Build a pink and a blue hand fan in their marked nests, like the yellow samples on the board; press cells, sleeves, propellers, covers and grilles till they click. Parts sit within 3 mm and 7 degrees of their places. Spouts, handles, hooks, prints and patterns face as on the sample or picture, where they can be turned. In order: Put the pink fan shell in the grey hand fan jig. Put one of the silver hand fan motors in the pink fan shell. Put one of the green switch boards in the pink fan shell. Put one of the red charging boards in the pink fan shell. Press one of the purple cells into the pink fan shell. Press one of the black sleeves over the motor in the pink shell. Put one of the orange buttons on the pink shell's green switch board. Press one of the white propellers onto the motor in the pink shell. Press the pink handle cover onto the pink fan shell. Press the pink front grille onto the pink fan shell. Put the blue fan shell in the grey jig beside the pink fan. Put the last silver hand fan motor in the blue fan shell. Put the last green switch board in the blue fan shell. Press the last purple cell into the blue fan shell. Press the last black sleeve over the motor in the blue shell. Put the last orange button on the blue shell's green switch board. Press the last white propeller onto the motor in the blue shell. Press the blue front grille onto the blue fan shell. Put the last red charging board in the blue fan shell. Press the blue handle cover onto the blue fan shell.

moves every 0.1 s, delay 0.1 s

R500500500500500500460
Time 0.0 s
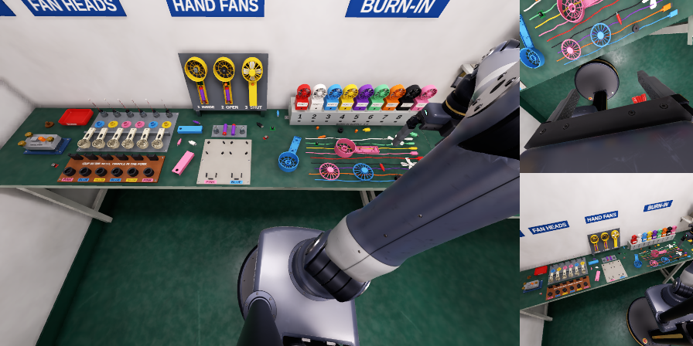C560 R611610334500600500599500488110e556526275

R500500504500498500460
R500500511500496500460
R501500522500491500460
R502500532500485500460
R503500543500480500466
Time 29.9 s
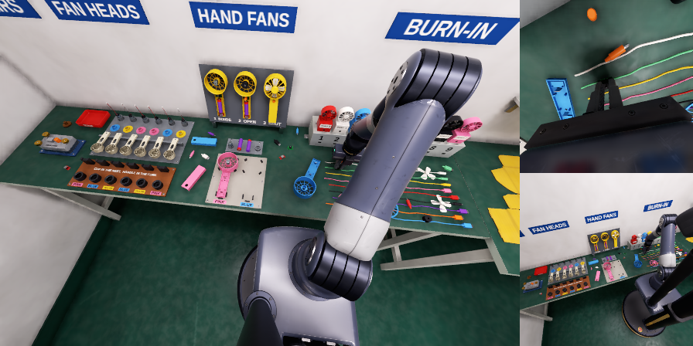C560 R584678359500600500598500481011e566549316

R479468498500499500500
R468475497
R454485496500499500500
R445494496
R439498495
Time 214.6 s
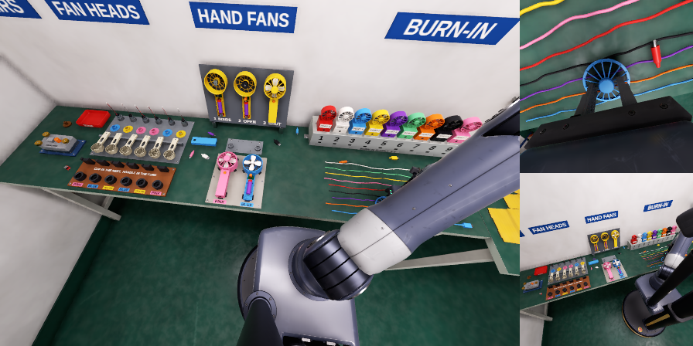C560 R627682315500600500599500487039e593549293

hold
hold
hold
hold
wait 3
R500492500
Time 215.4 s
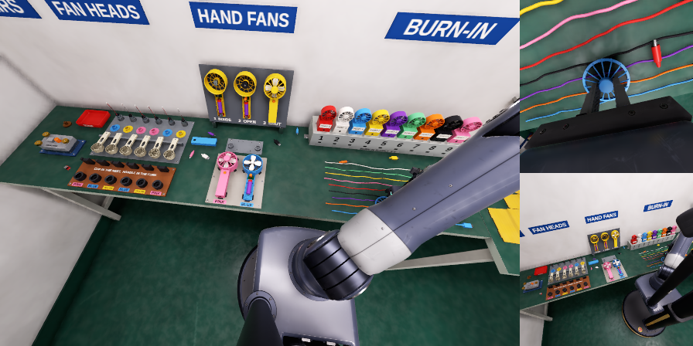C560 R627682314500600501599500487026e593549292

R499483500
R496474501
R491467503500499500500
R481467506
R471474510499499500500
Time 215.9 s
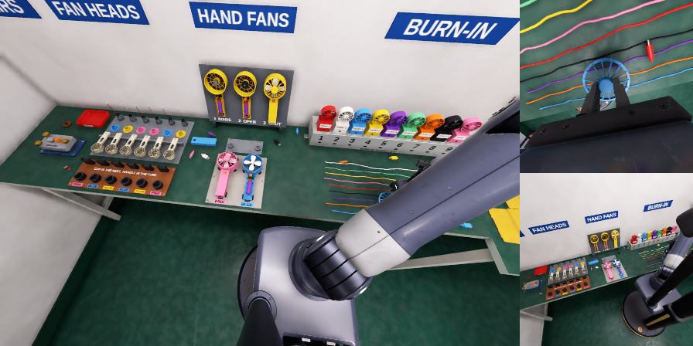C560 R622668316500600501599500488026e583540288

R459484514
R450493517500499501500
R445498519501498501500
R444499519
R444500519500499500500
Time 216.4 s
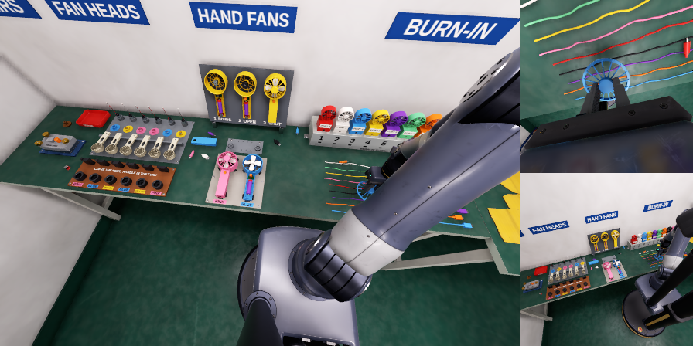C560 R596664325500600500600500491026e568534291

R444500520500499500500
R444500519500498501500
R444500519
R444500520501499501500
R444500520501499501500
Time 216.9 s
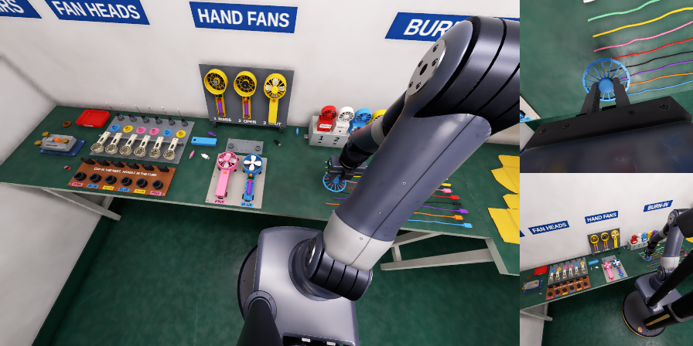C560 R565664336501600500600499493026e552532296

R444500519500498501500
R443500520
R443500521500499501500
R444500520501499501500
R444500520501498501500
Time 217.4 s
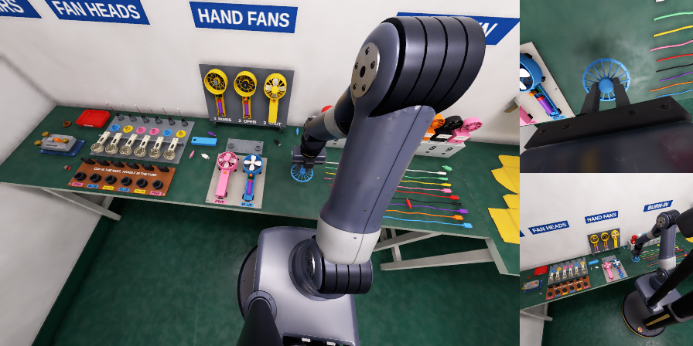C560 R534664347501600500600499496026e537534302

R443500520
R443500520500499501500
R444500520500499501500
R447501520500498501500
R451502518
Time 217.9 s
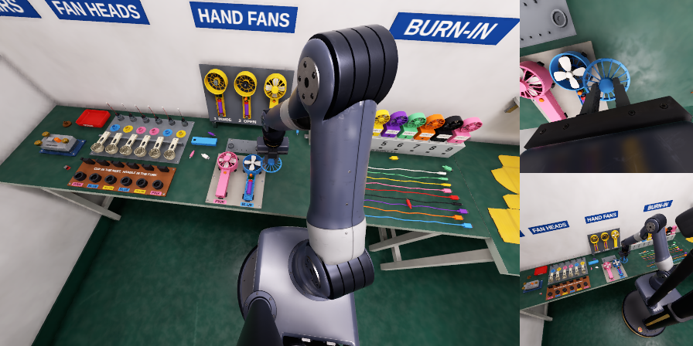C560 R504664358500600500600500499026e522540308

R461505514
R472508510
R484511506
R494512502501499500500
R500507500
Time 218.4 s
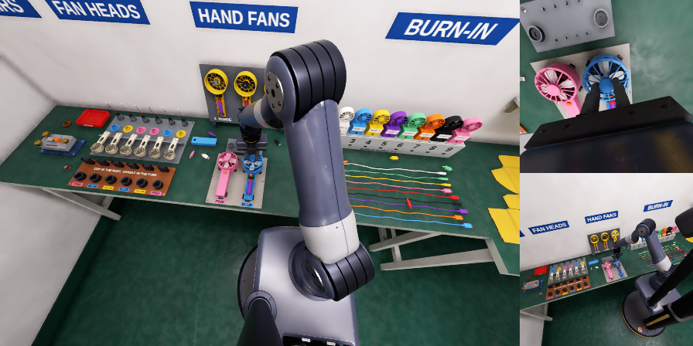C560 R490669362500600500600500500026e514546313

hold
R501499499
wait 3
R502499499
hold
R502499499
hold
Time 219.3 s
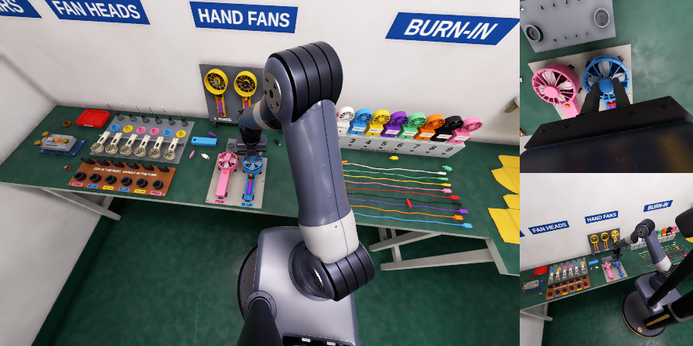C560 R491670362500600501600500500026e514546313

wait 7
R501500499
R501502499
R501504499
R501504499
R501504499
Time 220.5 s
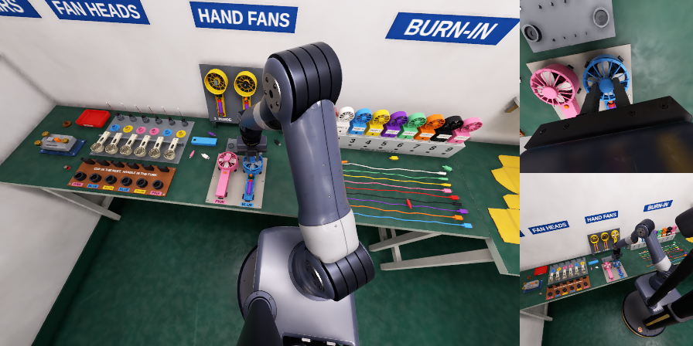C560 R491671362500600501600500500026e514547314

R500505499
R500505499
R501504500
R501505500
hold
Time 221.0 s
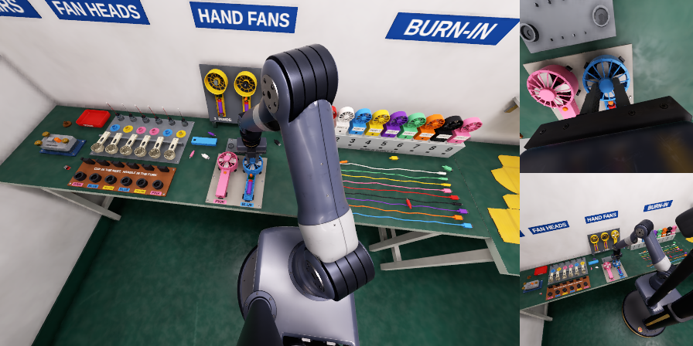C560 R491673362500600501600500500026e513548315

R501500500
hold
hold
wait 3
R501502499500501500492
R501505499
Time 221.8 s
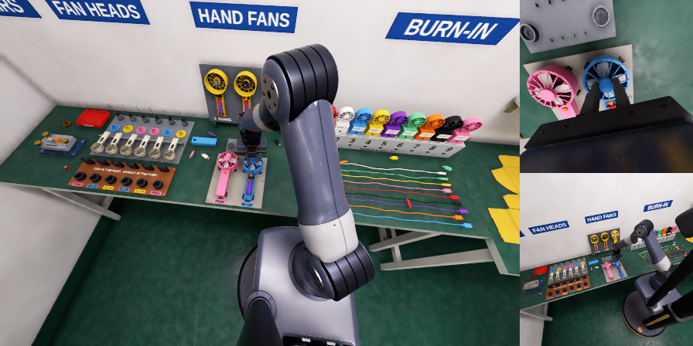C560 R491673362500600501600500499026e513548315

R501508499
R501511499
R501513499
R501515499499500500500
hold
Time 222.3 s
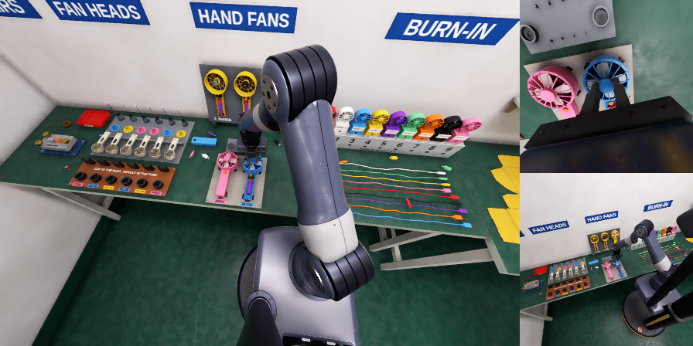C560 R490673363500600501600500499026e513548316

R501515499
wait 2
R501517499499500500490
R501519499
R501520499
R501520499
R501521499
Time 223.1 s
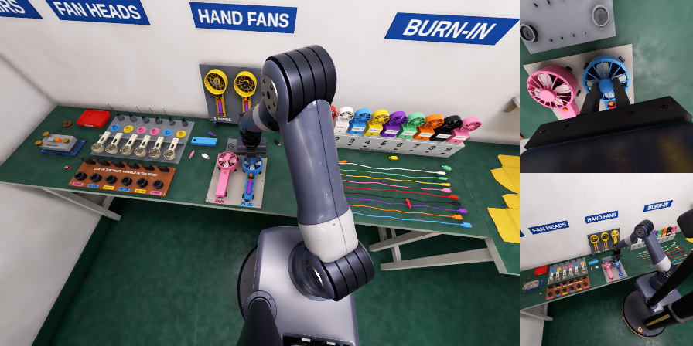C560 R490673363500600501600500499026e513549316

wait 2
R501515499
R501510499
R501505499
R501501499500500500510
R501500499500500500508
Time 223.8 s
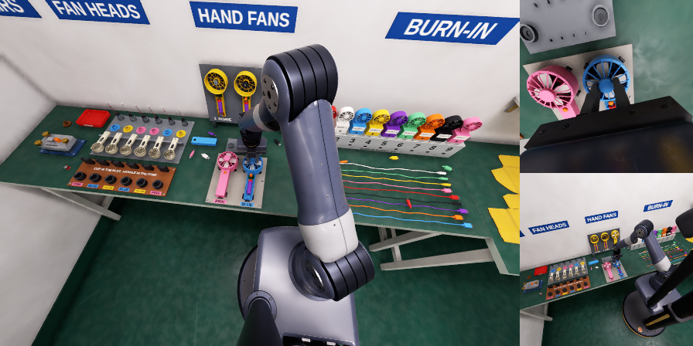C560 R491673362500600501600500499026e513548315

hold
hold
R501499500
R501496500
R501491499
R501486499
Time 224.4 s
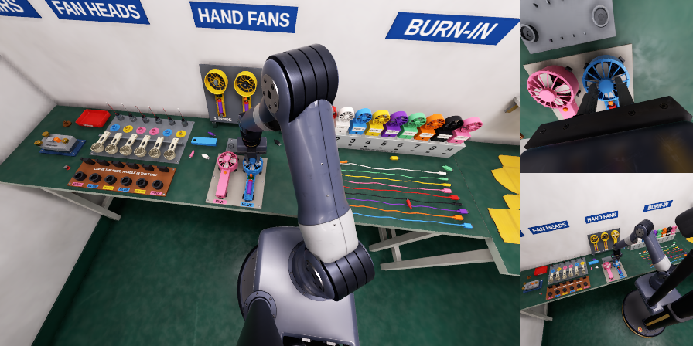C560 R491672362500600500600500499034e514547314

R501484499
R501485500
R501489500
hold
R500498499
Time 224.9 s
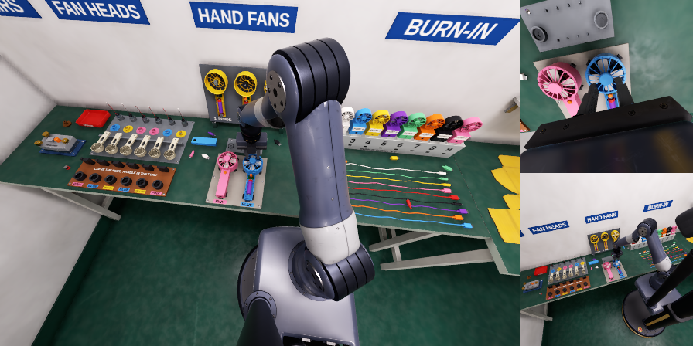C560 R491665362500600501600500499034e515544311

hold
hold
hold
B500504500
B500511500
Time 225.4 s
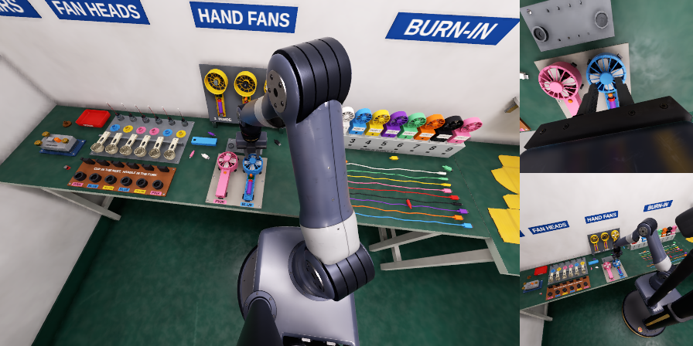C560 R490665362500600501600500499034e515544311

B500519500
B500527500
B500535500
B500541500
B500547500
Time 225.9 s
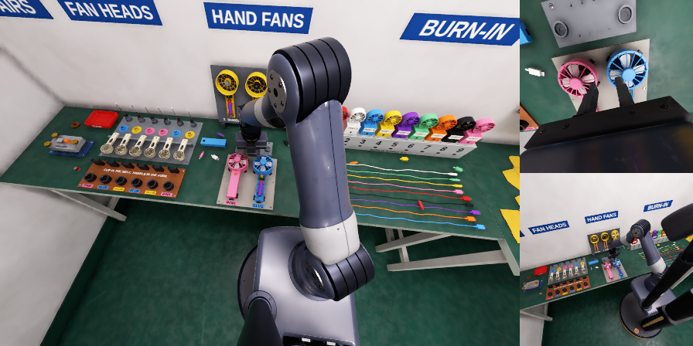C560 R490665362500600501600500499034e517544310

B500553500
B500557500
B500563500
B500566500
B500569500
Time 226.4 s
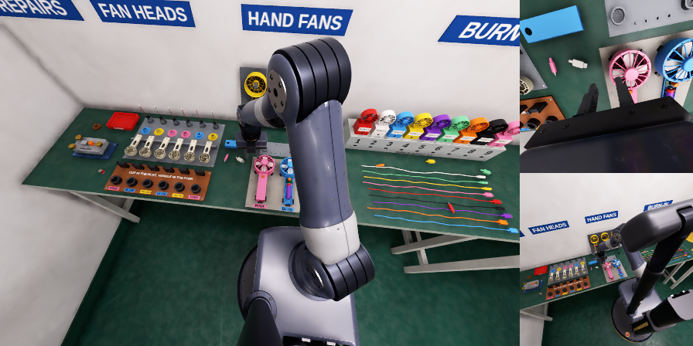C560 R490665362500600501600500499034e515544311

B500570500
B500571500
B500571500
B500569501
B500568501
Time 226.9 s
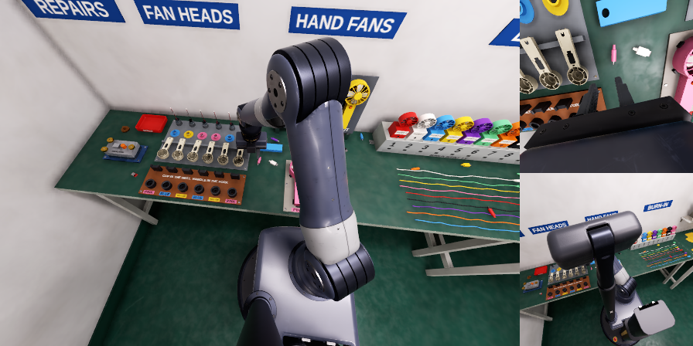C560 R491665362500600501600500499034e515544311

B500565500
B500562500
B500557500
B500551500
B500545500
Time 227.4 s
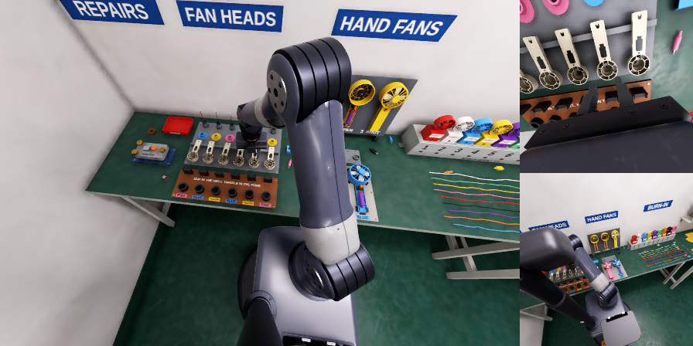C560 R491665362500600501600500499034e516544310

B500539500
B500533500
B500525500
B500517500
B500510500
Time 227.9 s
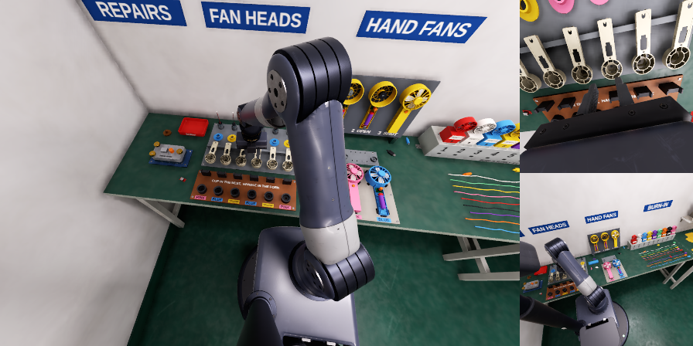C560 R491665362500600501600500499034e516544310

hold
hold
hold
hold
R493499498500501500490
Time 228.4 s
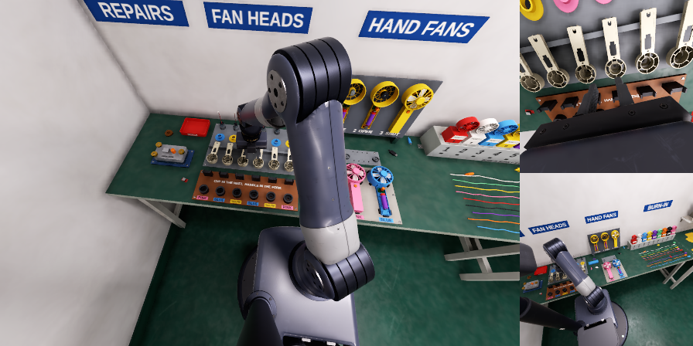C560 R491665362500600501600500499034e515544311

R484499495500502500500
R473499493500504500500
R463499491500506500500
R453500488500508500500
R446500487500510500500
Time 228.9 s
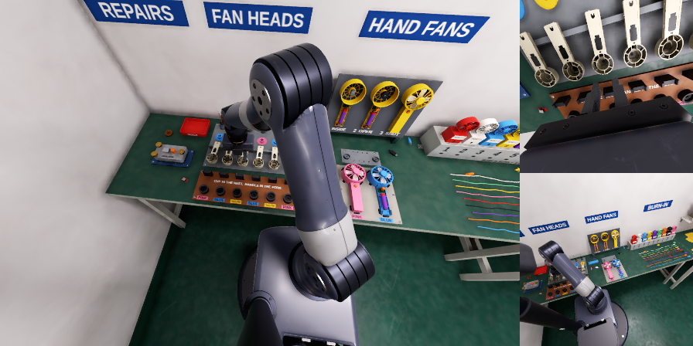C560 R474665358500600500599500490024e506546309

R442499486500510501500
R441499485500510501500
R442499485500510501500
R441500486500510501500
R442500486500510500500
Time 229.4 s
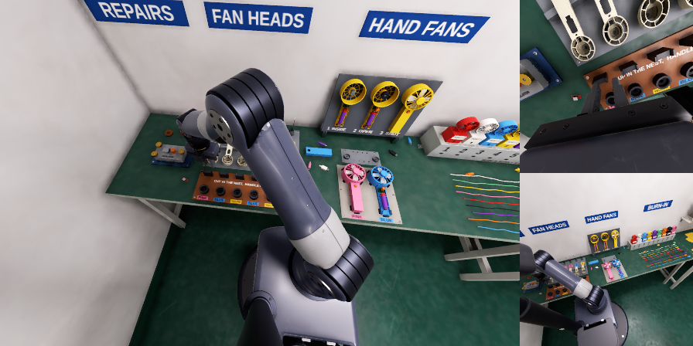C560 R441665351500600500596500471024e490554305

R442501486500510500500
R448506487500509501500
R459512490500507501500
R471520493500506501500
R483526496500506501500
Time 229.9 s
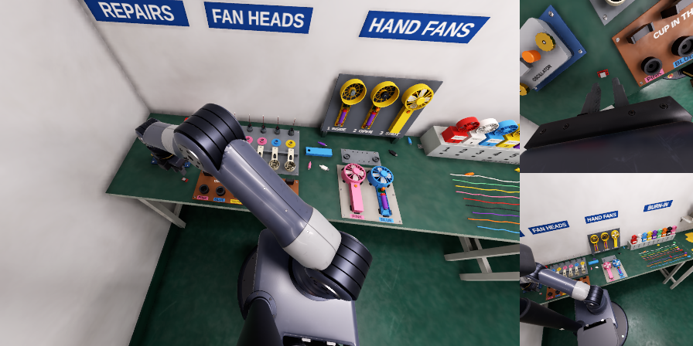C560 R416670345500600500590500456024e475569303

R493524498500504501500
R498517499
R501508500
R501502500500500500500
hold
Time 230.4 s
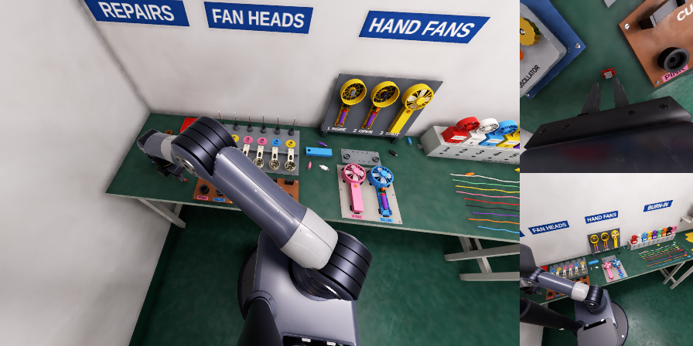C560 R413679345500600500588500453024e473574304

hold
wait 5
R504502501
R507506503500499500500
R508509504500498500500
R507511504501498500500
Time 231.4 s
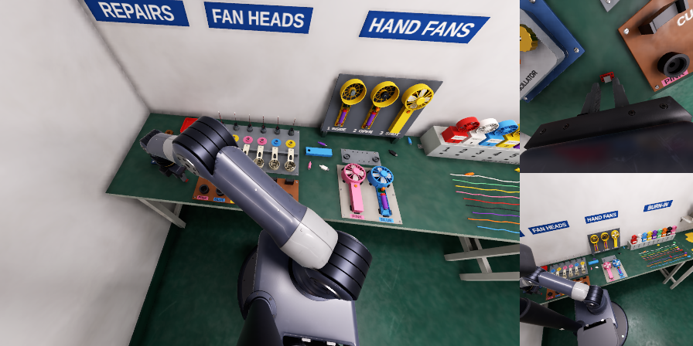C560 R415681346500600500589500454024e473575306

R505509502
R502507500
hold
hold
R501499500500500500485
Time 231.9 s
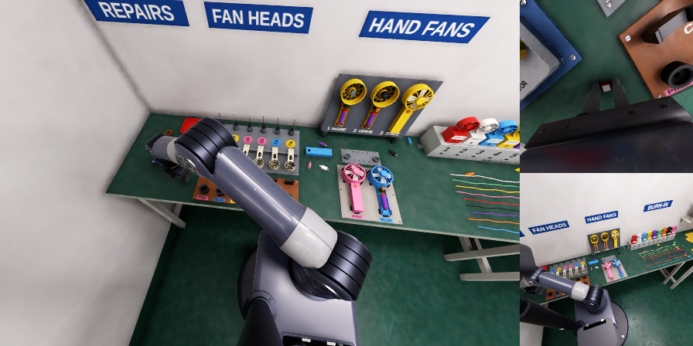C560 R416685347500600501589500455024e473577306

hold
hold
hold
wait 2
R500491499
R501481499
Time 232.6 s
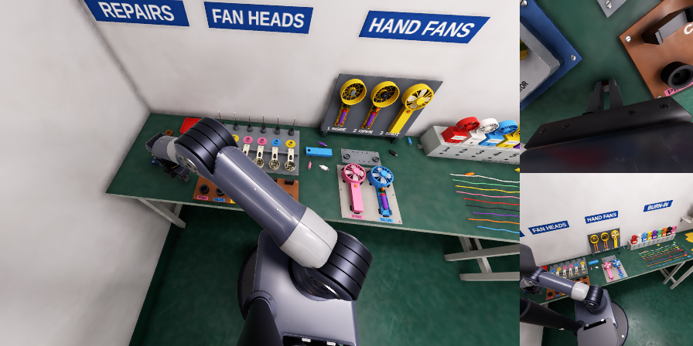C560 R417684347500600501589500455012e473576306

R506470498500499500500
R513464497
R524467495500499500500
R536476493499498500500
R549486491499497500500
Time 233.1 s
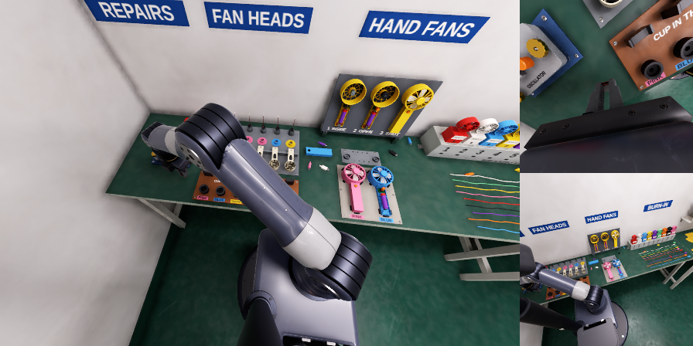C560 R426668345500600500590500457012e482560303

R558494490500497500500
R562498489500497500500
R562499488
R563499488500498499500
R564499488500497499500
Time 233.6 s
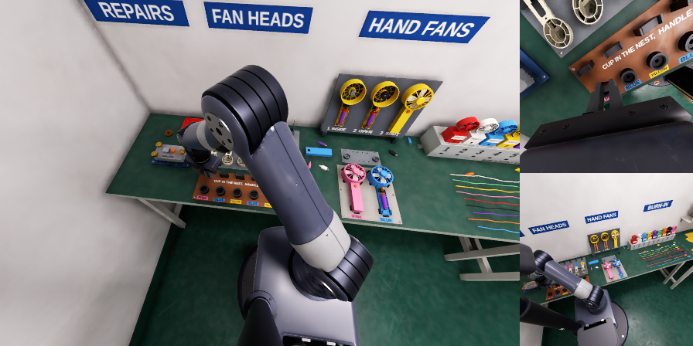C560 R456667339499600500592501461012e499544299

R563499488500497499500
R563500488500497500500
R563500488500497500500
R564499488500497499500
R563499488500497499500
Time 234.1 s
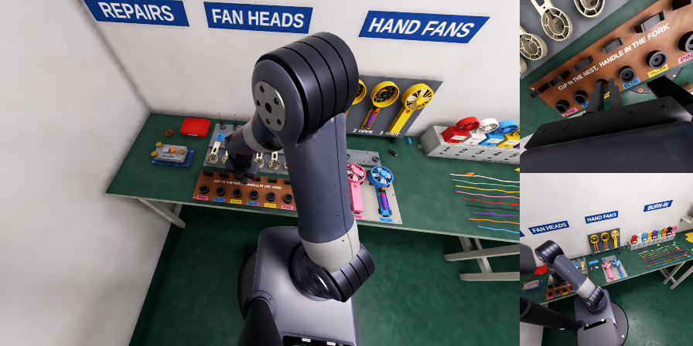C560 R490667333499600500594501467012e516535296

R562499488500497499500
R563499488500497499500
R563500489500497499500
R563500489500497499500
R563500489500497499500
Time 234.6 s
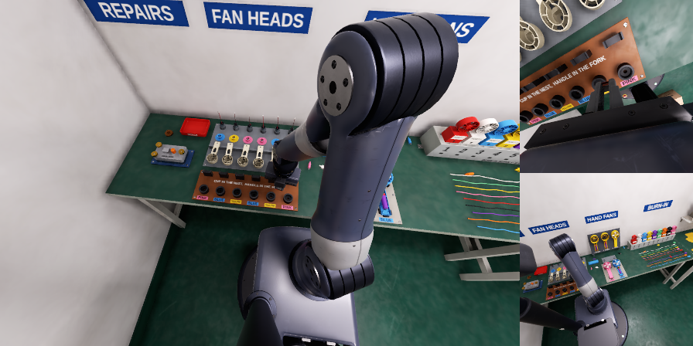C560 R527667326499600500596501473012e534530294

R563499489500498499500
R563499489500498499500
R563500489500497499500
R564500490500497499500
R565500490500497499500
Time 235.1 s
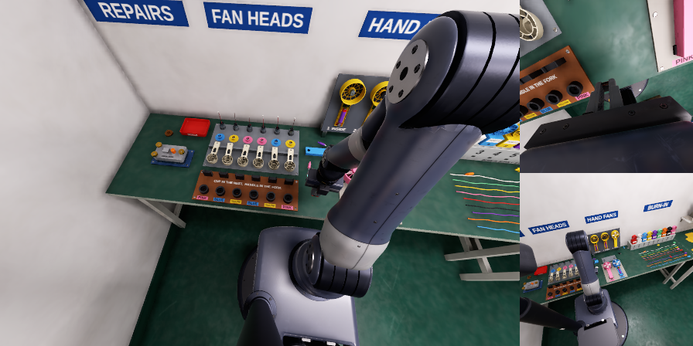C560 R558667320499600501597501477012e551529290

R564500489499497499500
R564500489499497499500
R564500490500497499500
R565500489500497499500
R565500489499497499500
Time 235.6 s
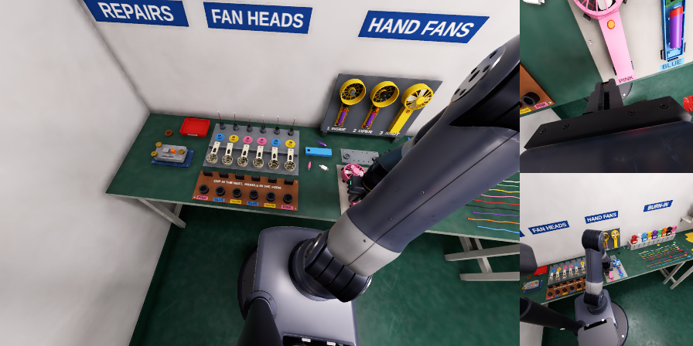C560 R592667314499600501598501483012e569532286

R561502490499497499500
R557506491500498499500
R545514493500498499500
R531521496
R516521499
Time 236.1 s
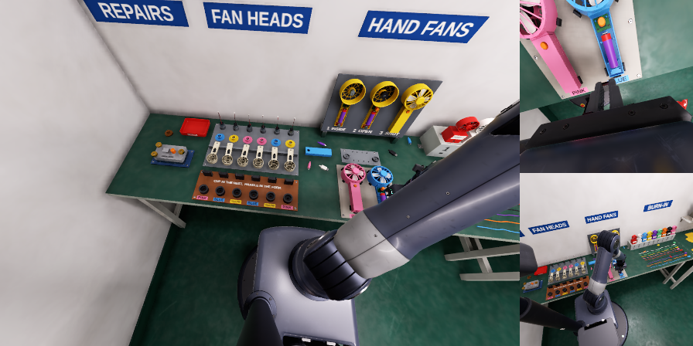C560 R620671308500600500599500487012e586540286

R506517500500499500500
R501509500
hold
R499500500
hold
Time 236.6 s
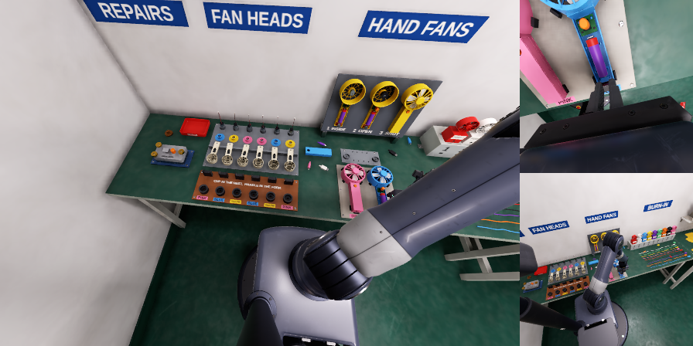C560 R623677308500600500599500488012e589544288

hold
hold
hold
R499500500
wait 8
R499500500
R499503501
R500504501
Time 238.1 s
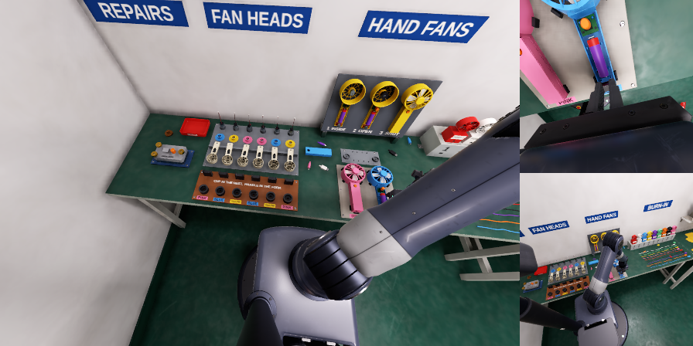C560 R622678309500600500599500488012e590544288

R500504501
R499504500
R499504500
R500504499
R500504500
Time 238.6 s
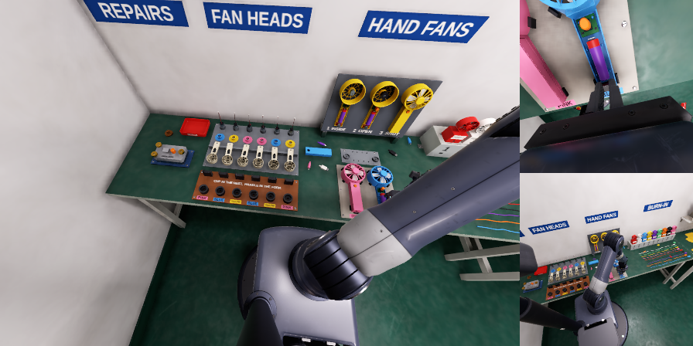C560 R622680309500600500599500488012e591546289

R500504500
R500504500
R500503499
hold
hold
R500500500
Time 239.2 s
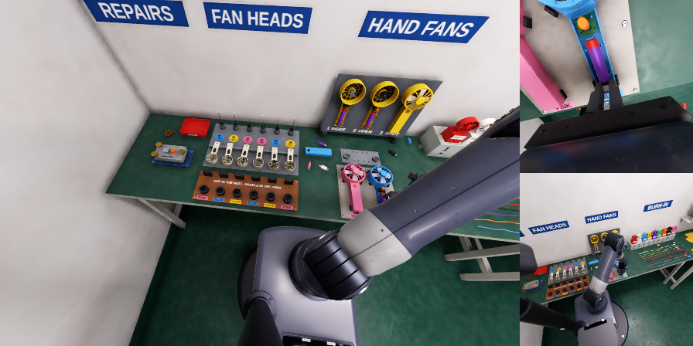C560 R622682309500600500599500488012e592547290

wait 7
R500500500500500500510
R500500500500500500507
hold
hold
R499499499
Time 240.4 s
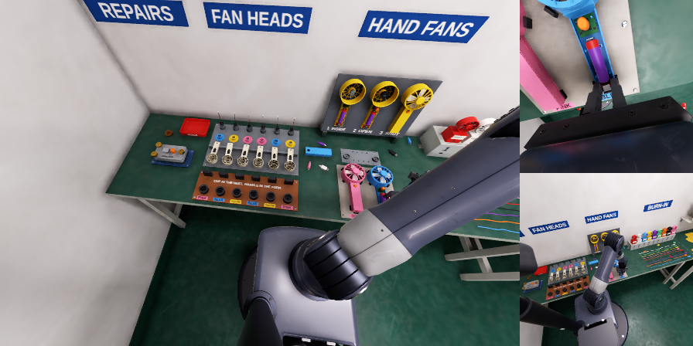C560 R622682309500600500599500488019e592547290

R499493500
R498485501500498499500
R494476507500493499500
R488471514500487500528
R480476525500481500500
